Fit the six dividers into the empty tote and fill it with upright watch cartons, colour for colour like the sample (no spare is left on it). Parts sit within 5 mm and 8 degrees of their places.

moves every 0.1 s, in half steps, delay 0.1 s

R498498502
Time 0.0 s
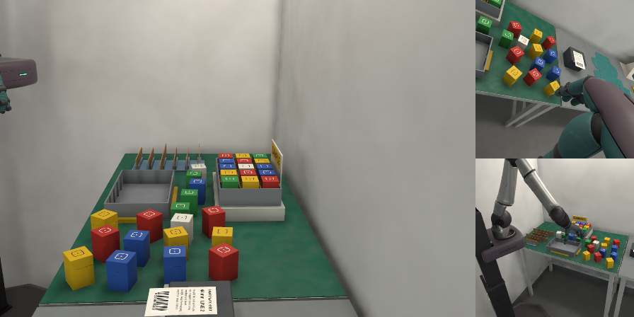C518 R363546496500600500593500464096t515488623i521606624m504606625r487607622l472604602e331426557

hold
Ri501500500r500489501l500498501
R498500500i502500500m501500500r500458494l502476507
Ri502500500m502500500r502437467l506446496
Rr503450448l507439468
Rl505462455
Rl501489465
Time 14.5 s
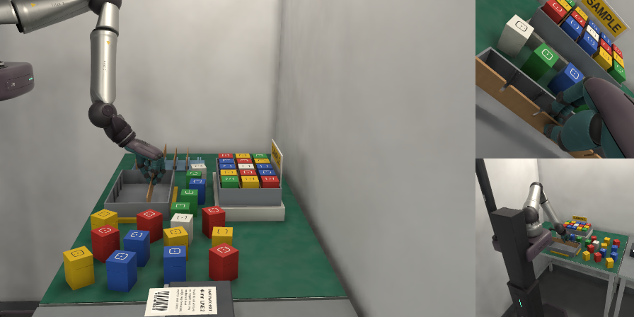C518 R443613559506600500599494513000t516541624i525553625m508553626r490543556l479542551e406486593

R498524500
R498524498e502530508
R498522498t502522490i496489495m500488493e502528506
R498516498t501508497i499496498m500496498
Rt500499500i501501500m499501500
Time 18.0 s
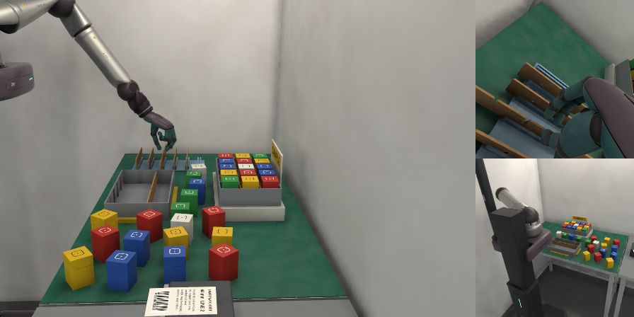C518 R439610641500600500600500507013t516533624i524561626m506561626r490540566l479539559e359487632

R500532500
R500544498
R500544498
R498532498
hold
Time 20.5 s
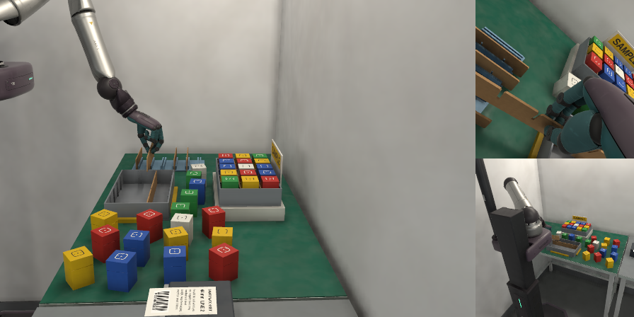C518 R434602601504600498600496508000t515539624i524553625m506553625r491541558l479541552e373473620

R481498369498500498500
R481500369498500496500r500501499l500500499
R483500369
R482500375e569530447
R483502391500500498500
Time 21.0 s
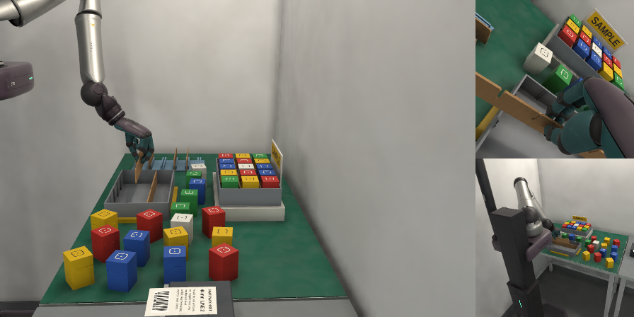C518 R431602574506600497600494508000t515539624i524553625m506553625r490542556l478542551e388475611

R486504413
R491504445
R495502472
hold
hold
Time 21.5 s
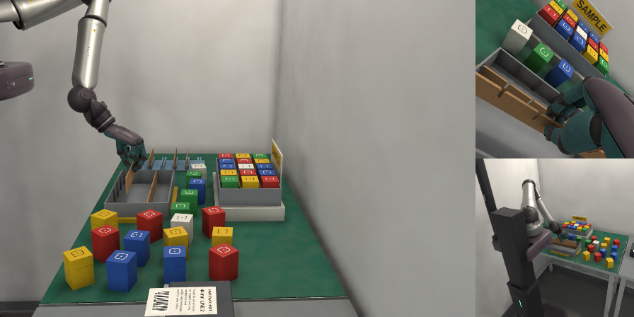C518 R429602558507600497599493508000t515539624i524553625m506553625r490542556l478542551e397480603

hold
R500506498498504498500
R500514498
R500514500498504500500
hold
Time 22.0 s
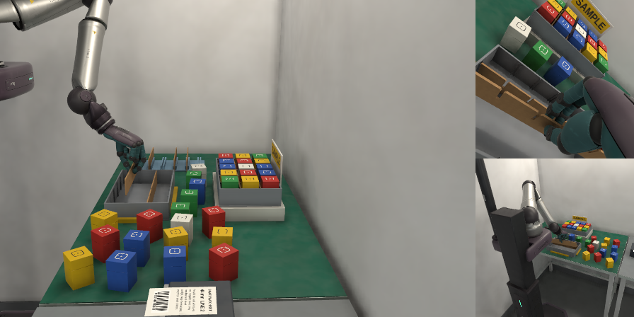C518 R429604558507600496600493506000t515539624i524553625m506553625r490542556l478542551e397481604

hold
R498500498
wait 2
R498504498
R498510498502500498500
R498514498
R498514500
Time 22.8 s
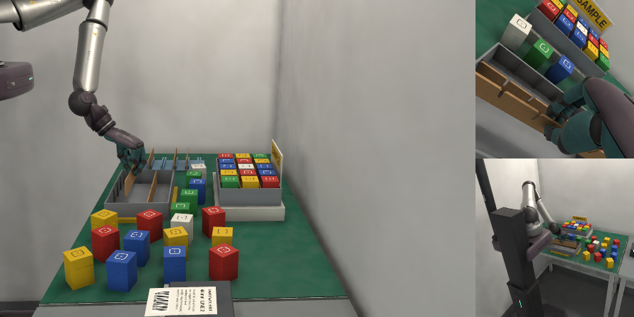C518 R429605558507600495600493506000t515539624i524553625m506553625r490542556l478542551e398483604

R498510502
R498506504
R498504504502500500500
R498506500504500500500
R498506498506500500500
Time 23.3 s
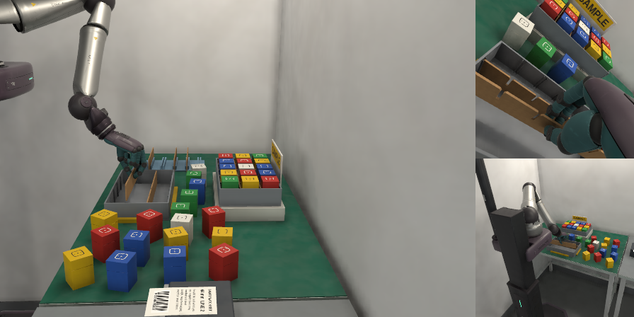C518 R429607559508600496600493505000t515539624i524553625m506553625r490542556l478542551e398485604

R498508496506500500500
R498506496506500500500
R498506496
hold
hold
